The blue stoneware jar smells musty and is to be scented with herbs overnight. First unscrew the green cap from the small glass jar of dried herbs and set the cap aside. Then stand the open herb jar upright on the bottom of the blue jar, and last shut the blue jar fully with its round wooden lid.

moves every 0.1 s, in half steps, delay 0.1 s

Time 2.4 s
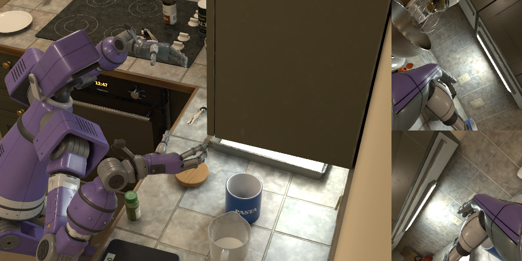C542 R492763529551503586586501449096t515488623i521606624m504606625r487607622e402820481 L477780651533496406406488468096t515512623i521394624m504394625r487393622e387832706

hold
R496504500494498500500t500506501i500494501m500494500r500494500
R488508500486498502500t500511501i500489501m500488500r500488500
R474518502472494504500t500511501i500488501m500488500r500488500
R458530504454488504500t500512500i500489500m500488500r500488500
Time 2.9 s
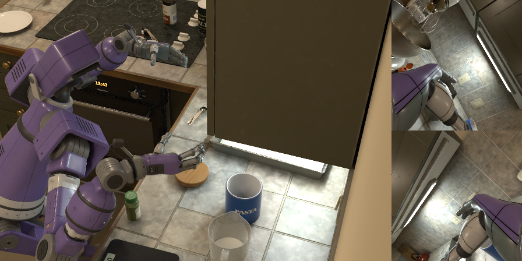C542 R489765529549513586587497450082t515498624i521595626m504595625r488596622e401820481 L477780651533496406406488468096t515512623i521394624m504394625r487393622e387832706

R444542504438478504500t500506501i500497500m500499500r500495500
R434552506422468504500t501521500i500490500m500495500r500496500
R434556508418460504500t500502500i500498500r500498500
R434560512418452502500t500512499i500493500m500494500
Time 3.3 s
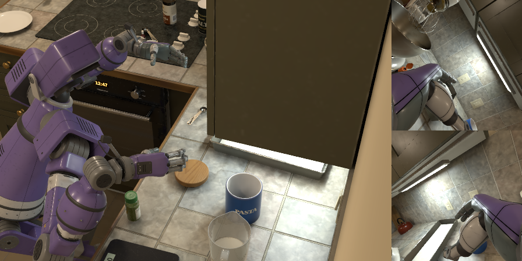C542 R476777530532557576595479476058t516514625i521585626m504589625r488589622e400819480 L477780651533496406406488468096t515512623i521394624m504394625r487393622e387832706

R438560512422444500500t499493499i500502500m500499500
R442560510426438498500
R446560510432434496500t500492500
R448560512438428496500
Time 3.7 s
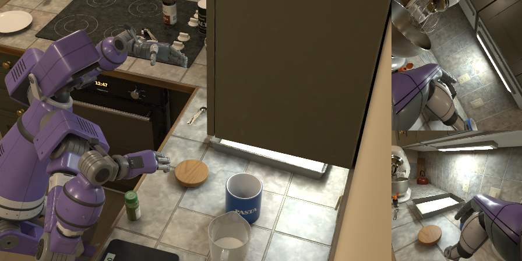C542 R462791531508589544593477529064t515508624i521587626m504587625r488588622e402817480 L477780651533496406406488468096t515512623i521394624m504394625r487393622e387832706

R450560512444422494500
R454562510450418492500e512496500
R462554508460424492500e504500498
R468546506470434494500e506502500
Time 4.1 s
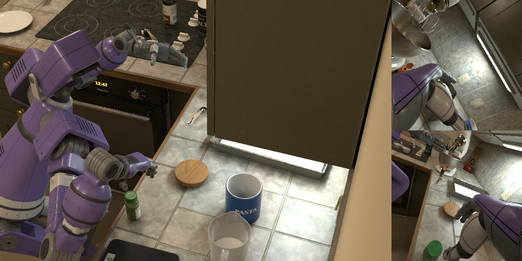C542 R452804531499599511560492579066t515506625i521587626m504588625r488588622e405817480 L477780651533496406406488468096t515512623i521394624m504394625r487393622e387832706

R476536504480448496500
R486522502490466498500
R492512502494482500500
R496504502498494500500
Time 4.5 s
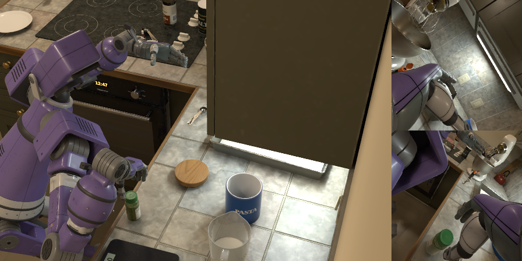C542 R448810532500600500536500593066t515506625i521587626m504588625r488588622e406818480 L477780651533496406406488468096t515512623i521394624m504394625r487393622e387832706

hold
hold
R502502500i500501500m500499500
R500512502t500505500i500497500m500495500r500495500
R498526502e472508504
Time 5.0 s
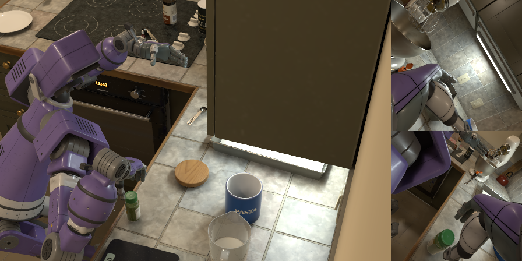C542 R448810532500600500535500594066t515506625i521587626m504587625r488588622e405818480 L477780651533496406406488468096t515512623i521394624m504394625r487393622e387832706

R498536502i500496500m500495500r500495500e458508504
R498540502t500504500i500496500m500495500r500495500e458512506
R498536502t500504500i500496500m500495500r500495500e468516508
R500528500t500504500i500496500m500495500r500495500
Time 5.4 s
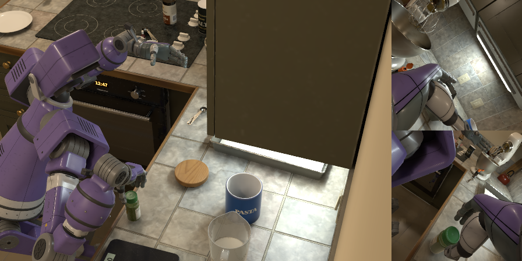C542 R448818532500600500535500594054t515512625i521582626m504580625r488581622e397821481 L477780651533496406406488468096t515512623i521394624m504394625r487393622e387832706

R500514500t500504500i500495500m500495500r500495500
R500504500t500504500i500495500m500495500r500495500
Rt500504500i500494500m500495500r500495500
Rt500504500i500494500m500495500r500495500
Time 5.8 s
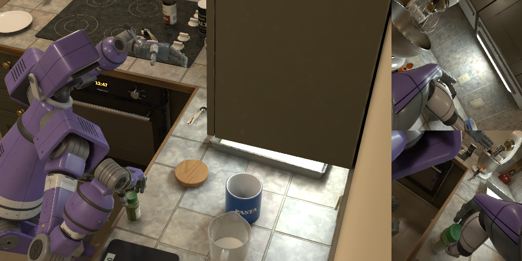C542 R448820532500600500535500593043t515517625i521576626m504574625r488574622e396822482 L477780651533496406406488468096t515512623i521394624m504394625r487393622e387832706

Rt500504500i500494500m500495500r500495500
Rt500505500i500494500m500495500r500495500
Rt500501500i500493500m500500499r500495500
Ri500498499m500499499r500494500
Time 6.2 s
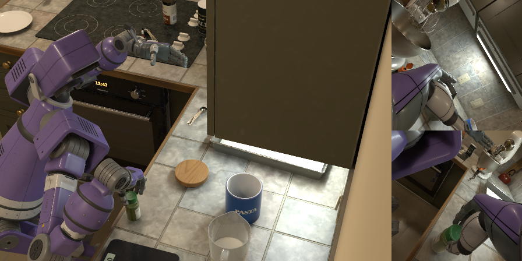C542 R448820532500600500536500593034t515520625i521569626m504570626r488568622e396822482 L477780651533496406406488468096t515512623i521394624m504394625r487393622e387832706

Rt501517496i500491497m500495498
Rt502531491i499485495m500491498
Lt500498501i500502501m500503500r500503500
R500494500t503529491i499483495m501490497 L502500494t500492501i500508501m500508500r500509500
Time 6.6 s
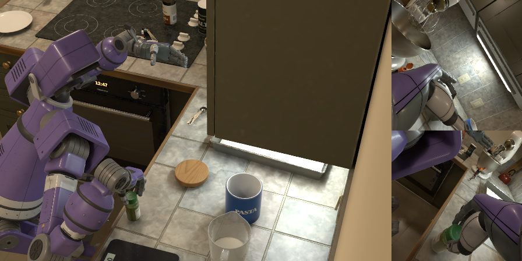C542 R448820532500600500536500593031t515523624i521568625m504569625r488563622e396822482 L477780651533496406406488468096t515512623i521394624m504394625r487393622e387832706

R504486500m501489496 L506498486t500489501i500511501m500512500r500512500
R514476502500504500500 L514498472502498502500t500494500i500511500m500511500r500511500
R526470504500510500500 L520498458502498504500t500495500i500504500m500505500r500505500
R542470508500528500500 L526500442502498504500t500495501i500501500r500503500
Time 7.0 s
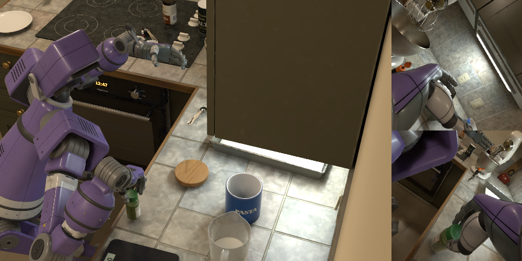C542 R450817533500600500537500593031t515523624i521568625m504569625r488563622e400818480 L479780647534497406406488467080t515502624i521408625m504407625r488407622e392832704

R558476510500546500500t503532489i499480494m501488496 L530500428502498506500t500481501i500508501m500504500r500501500
R570486512500564500500t503536486i499478492m501487495 L530504414502498508500t500495500i500502500m500501500
R580494514500578498500t504539484i499475491m501485495 L530510402502498508500t500488500i500507500m500505500
R584498516500586498500 L528516396502500510500t500508499i500497499m500499500
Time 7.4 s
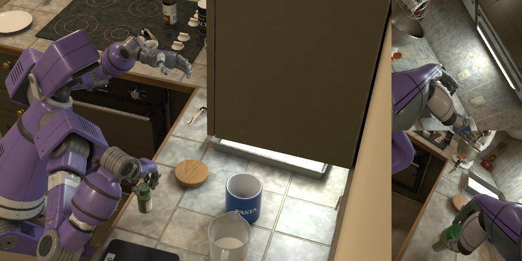C542 R462813535499600500568501573030t515524624i521568626m504570625r488563622e407810478 L486781630534500406407484466065t515490625i521412626m504409625r488408622e406832696

R584500514500586498500m500485494 L524518398502502510500
R584500514500588498500 L520524398504502510500
R584500514500590496500 L516532398504504508500i500498500
R582500514500590498500 L512538398506506506500
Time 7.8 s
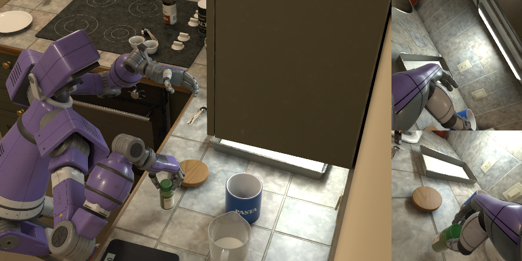C542 R480813538499600500598501520030t515524624i522568626m503569625r488563622e422799478 L491785609533504406408478467073t515497624i521409625m504409625r488408622e418833684

R578498514498590498500 L510542400508508506500t500501500e536490460
R564498510498588498500 L508546406510510504500e532470482
R548500508498586498500 L508550414512512502500e528476482
R528500504498564498500 L504542436510510500500e518492478
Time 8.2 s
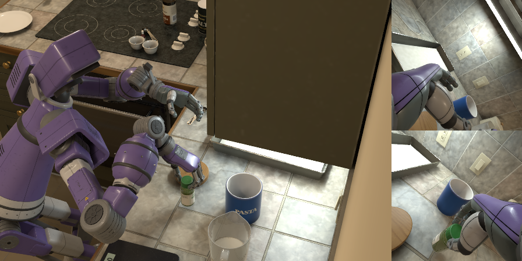C542 R494813541499600500591501458030t515524624i522568626m503569625r488563622e444787487 L493795588527511404407477472074t515498624i521409625m504409625r488408622e425829677

R512500502498540498500e534474526 L502528460506506500500
R502498500500528500500e512466514 L500518476504506498500
R500498498500524500500e508462514 L502518480506504498500
R502498498498524500500e508462514 L502518478506504498500
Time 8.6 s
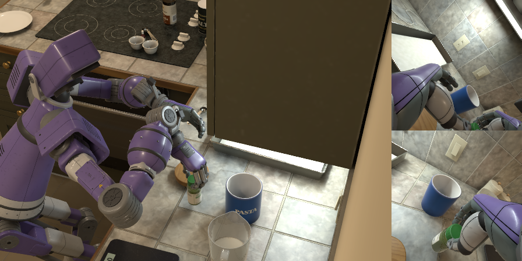C542 R497813541500600500574500433030t515524624i522568626m503569625r488563622e449781491 L493801580522515404405479476074t515498624i521409625m504409625r488408622e427830674

R504500500498524500500 L502516476506504498500
R504500500500526500500e508464514 L502520474506506498500
R502504500500544500500e512442526 L504536460512510496500
R500506498500568500500e520424544 L506556442518516492500
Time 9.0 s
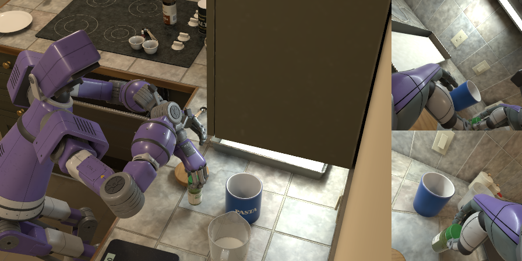C542 R498813541500600500560500420030t515524624i522568626m503569625r488563622e451772495 L494805575518519404404481478074t515498624i521409625m504409625r488408622e428830670

R500514498498582500500e524418558 L510568436524520488500
R502520500500582500500e520422562 L510566444524520484500
R500522500500570500500e514434558 L510556456522518484500
R500520498500554500500e510450548 L508544466520514486500
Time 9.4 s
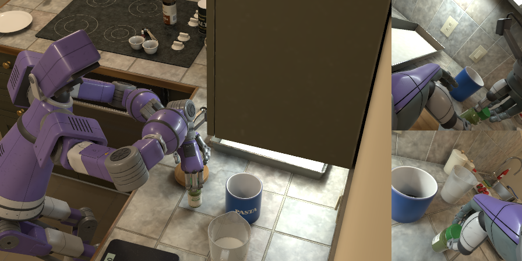C542 R498817541500600500507500400030t515524624i522568626m503569625r488563622e455756507 L495819562507534406401493490074t515498624i521409625m504409625r488408622e432828665

R500516498500532500500e506470530 L506532478514510492500
R500512500500514500500e502482518 L504520486508506494500
R500508500500504500500 L502510494504502496500
hold
